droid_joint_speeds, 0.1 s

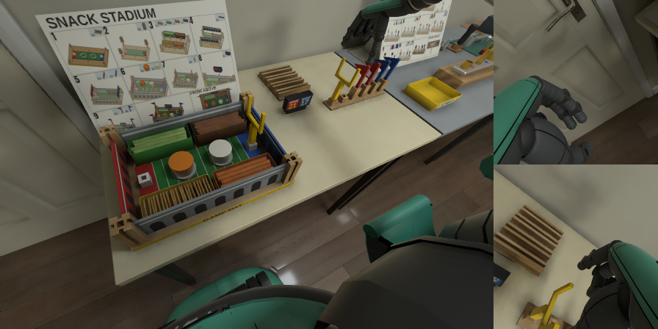R joints 99 88 -81 79 95 -63 -10, 513 -579 201, 0 1 -100, 100 0 0, 63, tips 15 -6 124, 15 100 125, 6 44 74, -10 40 66, -22 39 60. L joints 95 104 -59 120 94 -78 19, 401 420 292, -2 -2 -100, -100 0 2, 22, tips 15 -28 124, 24 -65 126, 6 -65 126, -10 -40 66, -21 -39 59. Torso joints 223. Base. Head -26 48. Camera 133 -35 461, 48 -29 -82, -43 -90 7

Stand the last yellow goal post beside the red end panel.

[-0.03, -0.02, -0.01, -0.08, 0.04, 0.03, -0.07, 0.34, 0.000, 0.000, 0.000, 0.000, 0.000, 0.000, 0.000, 0.000, 0.000, 0.000, 0.000, 0.000, 0.000, 0.000, 0.000, 0.00, 0.00, 0.00, 0.00, 0.00, 0.00, 0.00, 0.77, 0.000, 0.000, 0.000, 0.000, 0.000, 0.000, 0.000, 0.000, 0.000, 0.000, 0.000, 0.000, 0.000, 0.000, 0.000, 0.000, 0.000, 0.000, 0.00, 0.00, 0.00]
